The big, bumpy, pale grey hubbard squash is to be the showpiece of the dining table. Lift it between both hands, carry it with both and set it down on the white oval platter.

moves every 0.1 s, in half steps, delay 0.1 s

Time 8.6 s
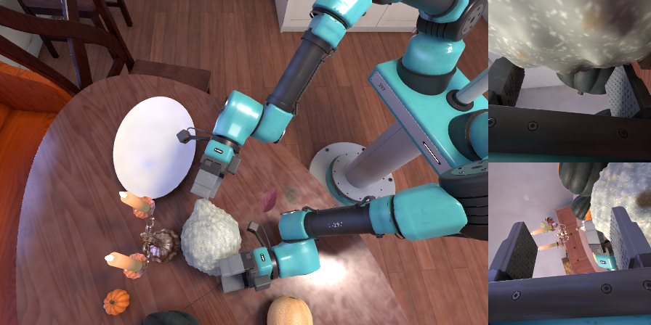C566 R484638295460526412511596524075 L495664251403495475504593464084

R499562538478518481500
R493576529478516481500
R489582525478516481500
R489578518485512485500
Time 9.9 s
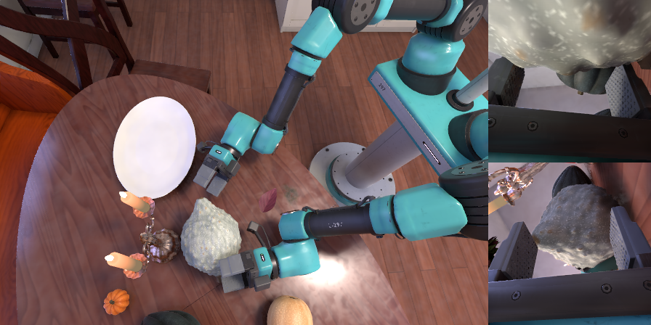C566 R481666305449517416532595499075 L495664251403495475504593464084

R479516468504504489500
R473518459504508485500
R476518456503506488500
R480512461 L499502503
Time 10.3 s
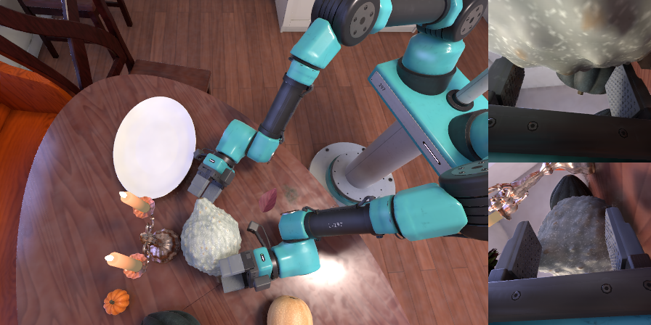C566 R476670298448522418540592500066 L495664251403495475504593464084

R488508468501502497500
R493508475
R496504482 L501502502504498498500
R500504485 L499502503505494498500
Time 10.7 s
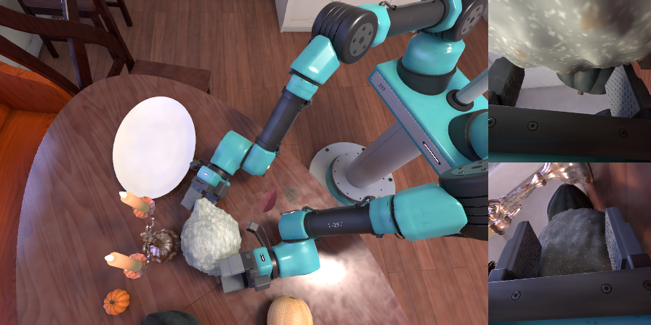C566 R474672291447525419541591500066 L495664251403495475504593465084

R502502486 L497500508504494498500
R505500487498498501493 L496500511502498499493
R509498485 L493500514
R510498482 L492502517
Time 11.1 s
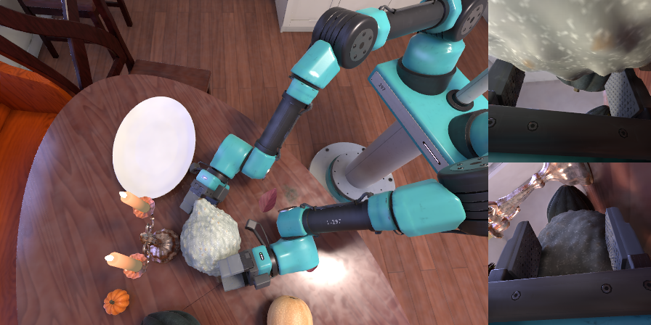C566 R473672290446524419541591500064 L495664251404496471506595468079

hold
hold
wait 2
R513496479 L492502521
R515494476 L490500526
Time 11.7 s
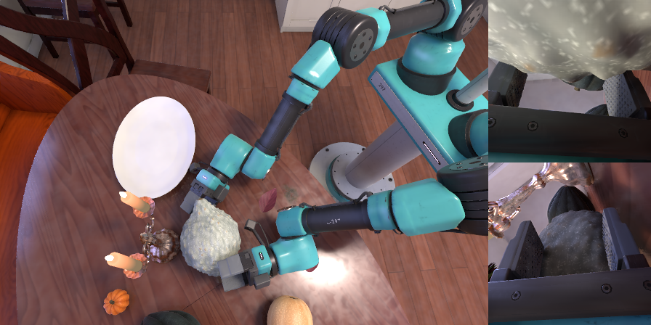C566 R473672290446524419541591500062 L494664251405496470506594468079

R518486472 L490494531
R523478472 L492486532
R527468472 L496476535
R531460475 L499470536
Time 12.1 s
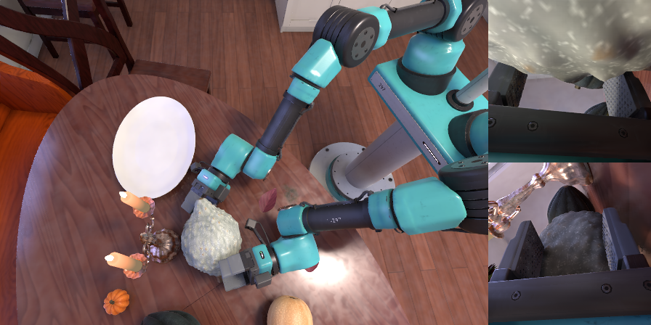C566 R475671290445525420542591499062 L496662251405497469507594468079

R535460475 L502472539
R536462477 L504472538
R535470475 L504480538
R530474473 L499484536
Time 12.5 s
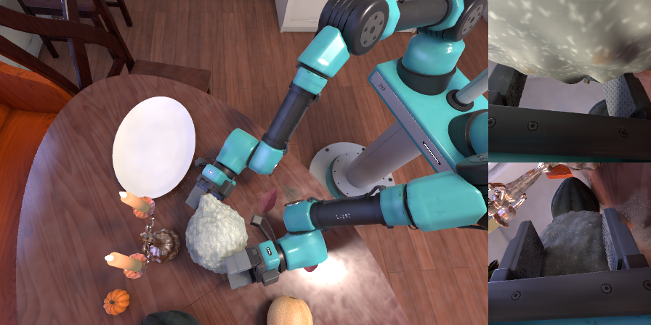C566 R478666292445525420542591499062 L499657253405497469507594468079

R524480471 L493490534
R519482469
L487496530
hold
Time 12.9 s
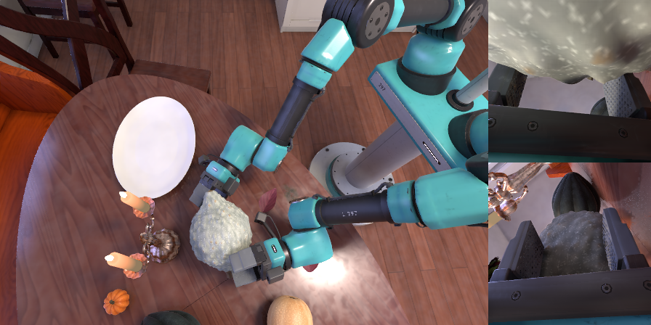C566 R480664293445525420542591499062 L501656253405497468507594468079

R517486468
hold
R519488469500490500500 L488496532501508497500
R522488470500488496500 L494496536501504493500
R527488472500484491500 L502494539503500488500
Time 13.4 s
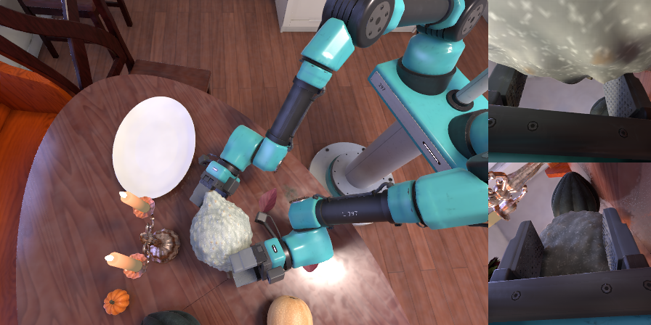C566 R480664293446526420544590500062 L502656254405498468509594468079

R530490473503482488500 L507496541506498484500
R532490474506480484500 L510496542509496481500
R537492475506476480500 L513496543512494477500
R538492476507478477500 L513498543513494475500
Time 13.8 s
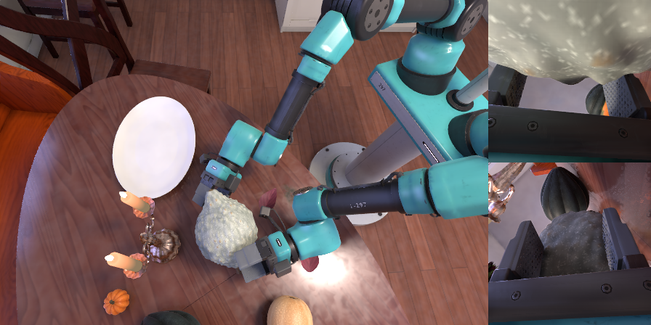C566 R484665294457536417555583508062 L507656256409512460524594474079

R540492477508480479500 L513498543513494475500
R539490476506480480500 L511498539514496478500
R539490476507482481500 L508500538515500480500
R539492474507484481500 L505500535515500480500
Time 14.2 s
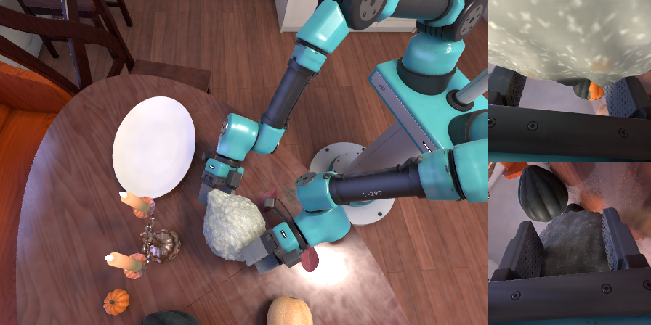C566 R488666295473549417567571520062 L512656259417530453542589484079

R539490474505486482500 L504500533513500481500
R538492476503488483500 L502500534514502483500
R539490474503488483500 L501500532516504482500
R539492474504488480500 L501502530516504482500
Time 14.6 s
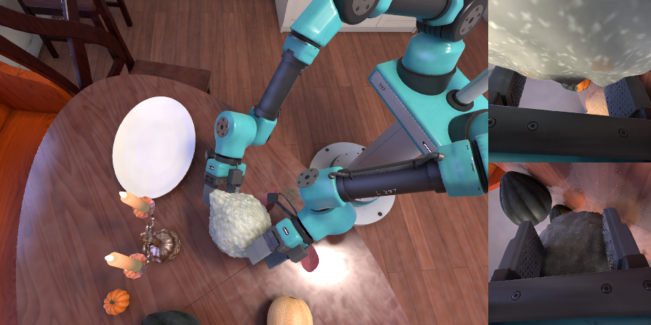C566 R492667296484558421575560528062 L516655260425545452555583492079

R539492476504488480500 L501504530517504484500
R539492476504490480500 L501504530519504483500
R539492476506492480500 L500504529520506480500
R539492476506494480500 L498504529519506483500
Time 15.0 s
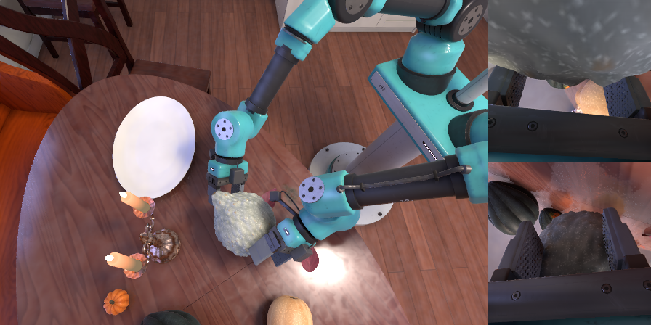C566 R496668297495566425582546534062 L519656261433559455566575500079

R538492476506496480500 L498504529519506483500
R538492476506496480500 L497506528519508483500
R536492477504498480500 L494506527519508485500
R536492477504500480500 L494506527519508485500
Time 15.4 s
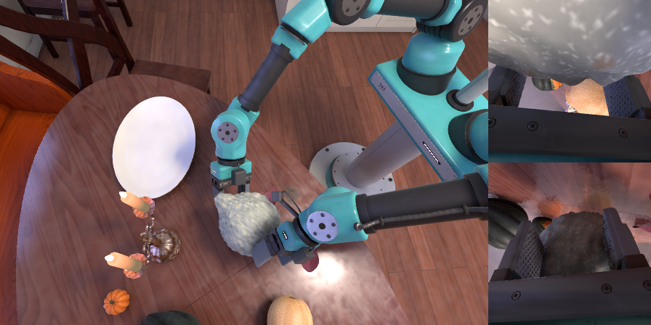C566 R500669298504572431588531537062 L522656261443572461577564506079

R535492475506500480500 L494506527519510485500
R537492475505502478500 L494508525519510483500
R538492476505504478500 L491508524519510483500
R538492476506508475500 L491510524520512480500
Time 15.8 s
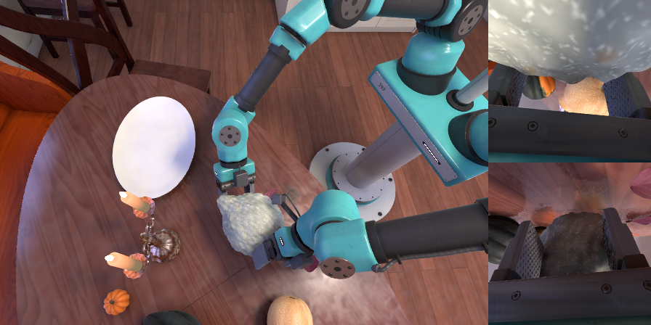C566 R504670299513576437592514536062 L523657260453583469586551507079

R541492473506510473500 L492510521521514478500
R538492472506512473500 L489512520521516478500
R538492472506514473500 L489512520521516478500
R537494470505516472500 L487514521520516476500
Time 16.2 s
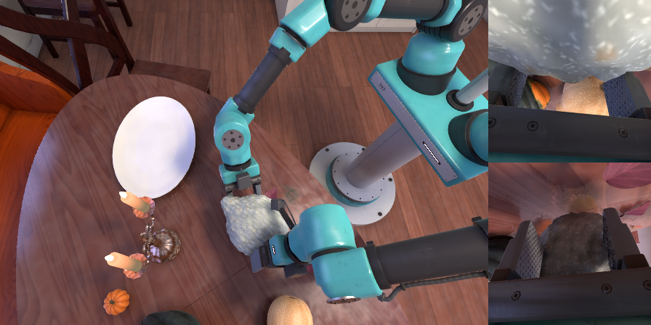C566 R510671299521579442596494528062 L522659258467592481594535503079

R534494469503518472500 L487514521518518477500
R532494468502518475500 L486516522518518477500
R531490466502520475500 L486514522516518477500
R526490466501520478500 L488514523515518480500
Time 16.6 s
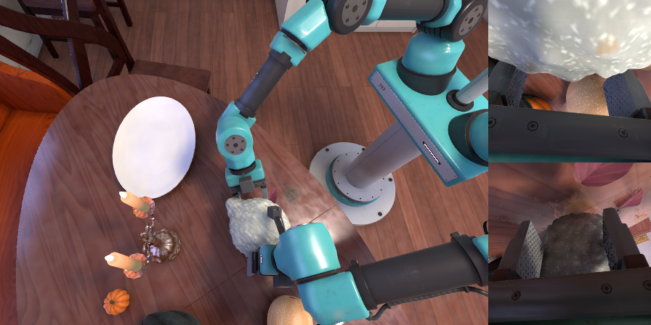C566 R515672298530577444595475516062 L521661255483598491598517493079

R522490466500520480500 L489512525514516483500
R518490468497518484500 L490512526513514485500
R514490467497516488500 L491510528511512486500
R508488470496512491500 L492508530509508491500
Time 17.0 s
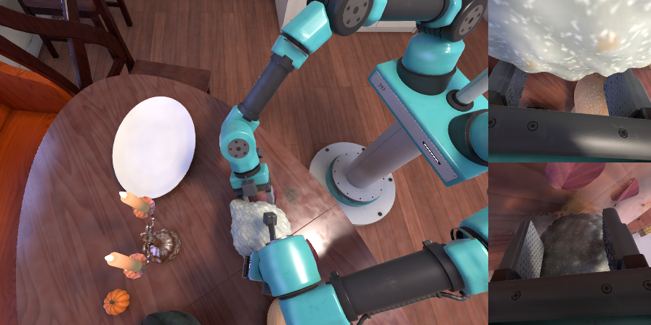C566 R519673297534575443593462505061 L519663254495600495598504483079

R505488472497510493500 L495506533510506493500
L498504534
hold
R501486473
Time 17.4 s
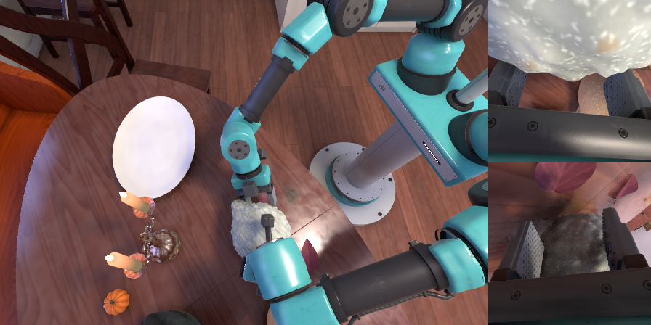C566 R520673296535574442591459503061 L518663253498600495598501481079

hold
L498504534
R502490475497508497500 L498510534512502497500
R502494475498506496500 L500516535514502496500
R502496475500506496500 L500518535515502495500
R501494473 L498516534514502496500
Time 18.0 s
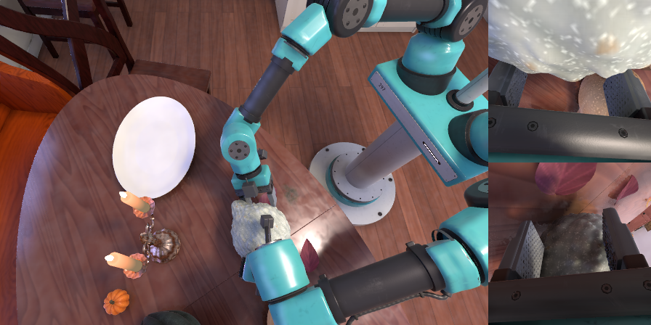C566 R520674296536574444591458502061 L519665253499600497598500481079

R501494473 L498514534512502497500
R501494473497506499500 L499510536
R501494473497506499500 L500510535
hold
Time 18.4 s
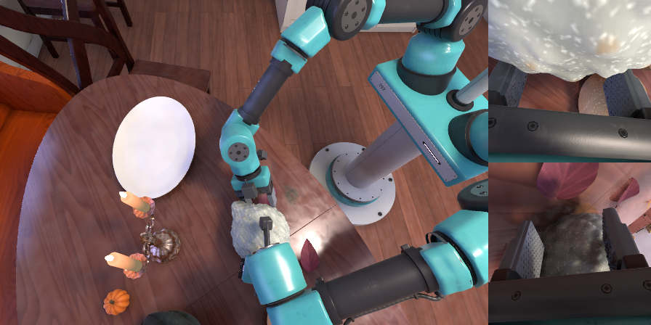C566 R520675296537575445590457501061 L518666253500600498598499481079

hold
R502494479 L500506529
R502496484 L501504522
R500496489 L501502513
R499498494497506499507 L502500505508502499508
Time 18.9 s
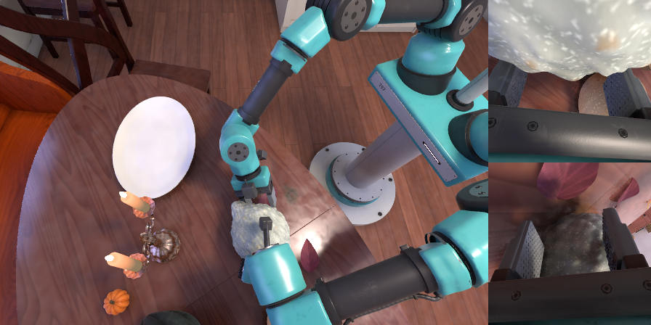C566 R520675297536574444590457501061 L518666253501600499598499480079

R500498500 L502498499
R501498506 L500496496
R502496514498502501500 L500490489503500501500
R503494521497502503500 L498484490499498503500
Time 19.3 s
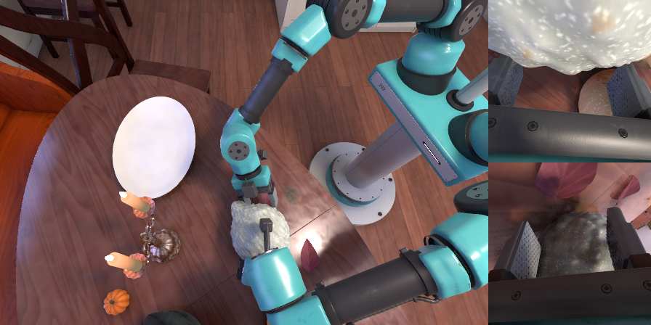C566 R520675297535574443590457500068 L518666252501600502598499480087

R504486529495502509500 L500476489494494507500
R507482534492500512500 L503472488490492511500
R504480529489500518500 L509470487485490515500
R499482522485500524500 L517472490482488519500
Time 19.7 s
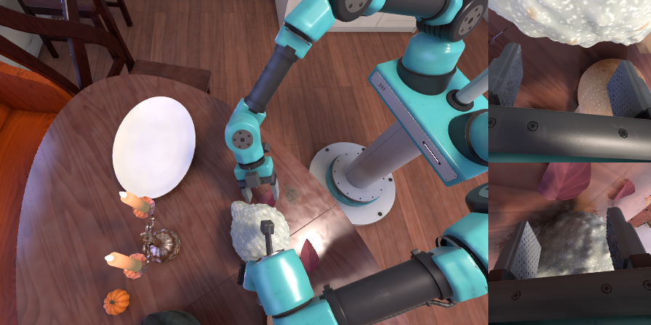C566 R521672303530573439593464501068 L519661250495600497599505485087

R498484516482496528500 L528476494482486519500
R498486510483494530500 L537482499483486521500
R498488505485492531500 L542490505482488523500
R497490503485490531500 L545494508483488525500
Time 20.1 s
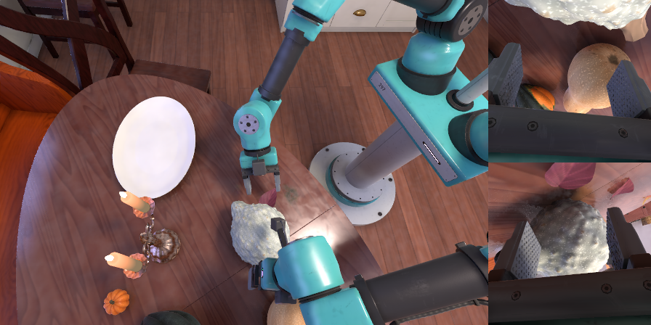C566 R521668306516570430599485507068 L525656248480596482598519493087

R496494502487490530500 L541500512485490526500
R498492501488488532500 L536502512488494527493
R498492501490486531500 L530502513490496526500
R498496501491488533517 L523502512491496528500
